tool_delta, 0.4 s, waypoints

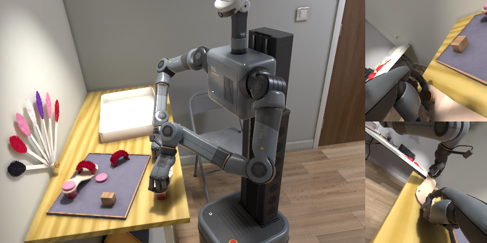R -156 824 1062, -3 93 -36, -9 -36 -93, 0, tips 35 77 94, 30 110 120, 6 40 65, -13 38 59. L -142 765 833, 0 100 -1, 40 1 92, 9, tips 16 -27 107, 25 -62 108, 6 -44 73, -13 -40 65. Base. Camera 815, -4 50 87, 100 8 0

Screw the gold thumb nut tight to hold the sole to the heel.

R499498503502500500500t500500500i500494503m500500500r500500500 L504498501499500573491t505477490i498520487m500500496r500500496 B500500500
